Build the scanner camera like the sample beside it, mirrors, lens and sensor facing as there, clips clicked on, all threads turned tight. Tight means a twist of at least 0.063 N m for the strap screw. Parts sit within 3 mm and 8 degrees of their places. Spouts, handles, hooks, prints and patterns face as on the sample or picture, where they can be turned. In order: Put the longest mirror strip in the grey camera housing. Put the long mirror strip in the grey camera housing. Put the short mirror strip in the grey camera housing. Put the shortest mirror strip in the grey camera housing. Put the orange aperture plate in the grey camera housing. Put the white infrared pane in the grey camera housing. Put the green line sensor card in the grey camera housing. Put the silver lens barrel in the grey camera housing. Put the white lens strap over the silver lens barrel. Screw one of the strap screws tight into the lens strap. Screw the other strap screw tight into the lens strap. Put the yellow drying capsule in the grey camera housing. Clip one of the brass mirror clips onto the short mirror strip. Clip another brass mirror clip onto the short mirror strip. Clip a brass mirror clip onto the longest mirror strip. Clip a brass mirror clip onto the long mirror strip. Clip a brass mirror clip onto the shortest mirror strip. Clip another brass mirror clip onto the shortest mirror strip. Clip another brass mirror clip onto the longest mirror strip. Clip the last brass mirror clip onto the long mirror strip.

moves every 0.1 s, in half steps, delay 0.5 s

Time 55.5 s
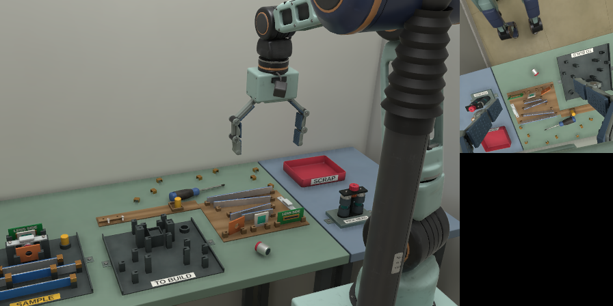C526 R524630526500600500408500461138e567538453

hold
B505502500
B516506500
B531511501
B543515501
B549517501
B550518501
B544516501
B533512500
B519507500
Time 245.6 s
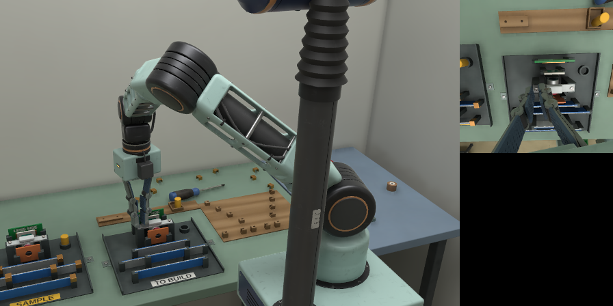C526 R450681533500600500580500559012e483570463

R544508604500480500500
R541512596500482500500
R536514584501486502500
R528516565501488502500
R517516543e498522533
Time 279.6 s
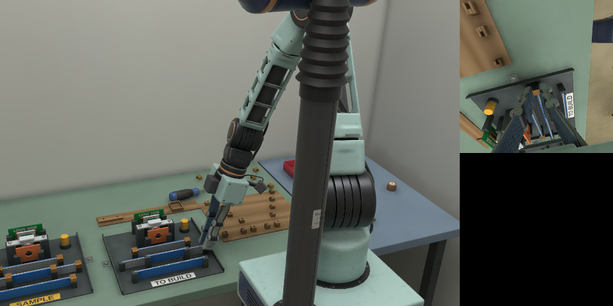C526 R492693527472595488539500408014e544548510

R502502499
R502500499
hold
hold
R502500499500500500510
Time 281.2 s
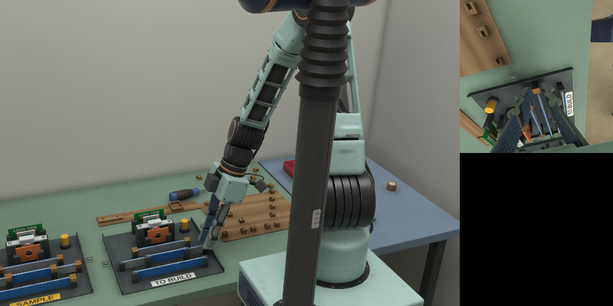C526 R492691527471595488539500408021e544547508

R543492584484574484500
R543494584487576485500
R543496586487578485500
R543496586490578485500e472518523
R544498585490576485500e469520525
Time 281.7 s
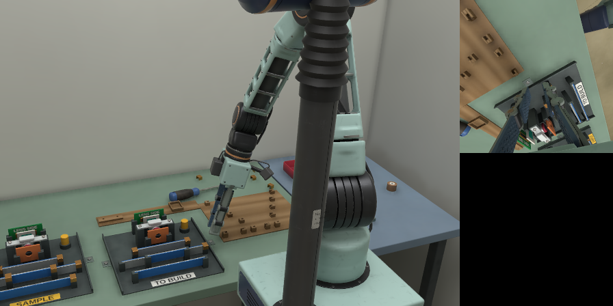C526 R497686537475596489509491401027e543546505

R542498585491578486500
R542500585494578487500
R543500584494576487500
R542500585494578487500
R542502585497578487500
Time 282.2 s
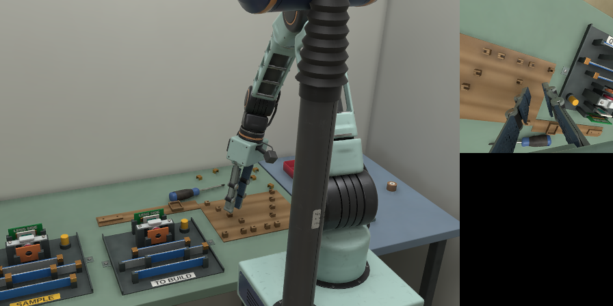C526 R509684561482598492440483422027e538550511

R543504586498578488500
R543506584500576490500
R542508579502574490500
R535510570502566490500
R530510561502556493500
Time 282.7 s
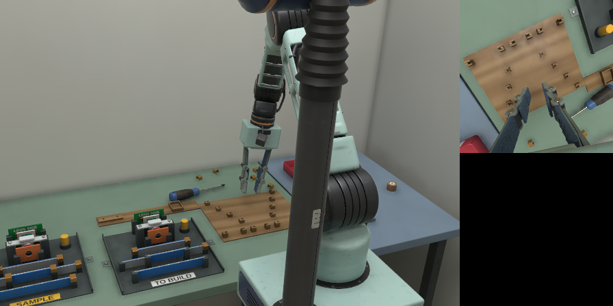C526 R521684584490599494402489484027e531558521

R525512549503544495500
R518514534503532497500
R511516522503522497500
R507512512502512499500
R501506504
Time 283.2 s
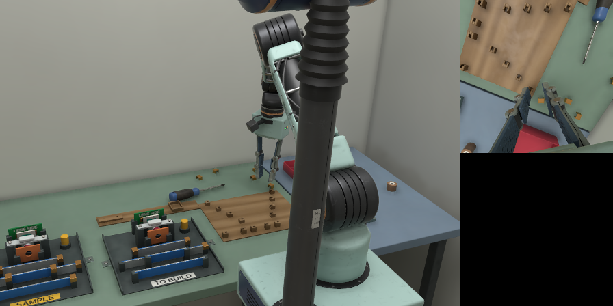C526 R532686606498600498414499552027e526571532

hold
hold
hold
hold
R502512499500496500500
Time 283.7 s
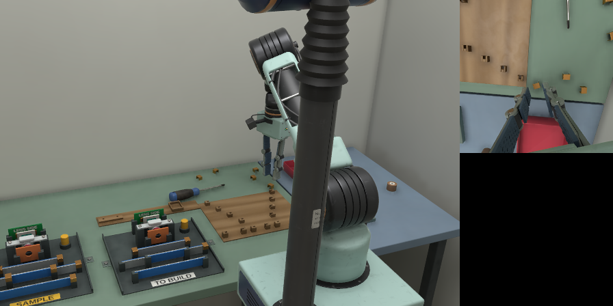C526 R536689615501600499432501573027e525579538

R502522499500494500500
R502528499500494500500
R499526498500496500500
R499520498
R500514500
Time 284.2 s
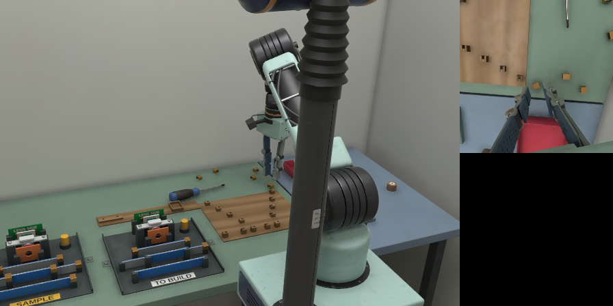C526 R536690615500600500432501573027e525579538

R503512500
R502512499
R500508500
hold
hold
